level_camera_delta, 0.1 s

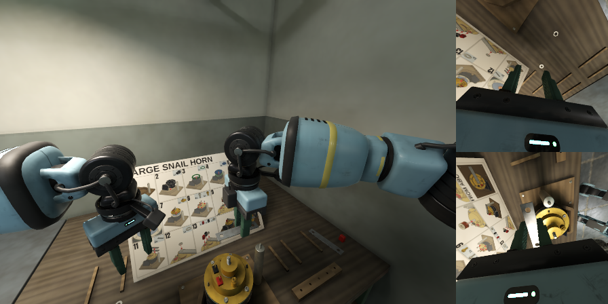R 34 306 309, -1 100 0, 39 0 -92, 21. L -199 329 249, -1 100 0, -60 0 -80, 44. Base. Camera 471, 0 34 94, 100 0 0

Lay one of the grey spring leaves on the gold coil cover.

R503501495500499500492 L500500500 B500500500
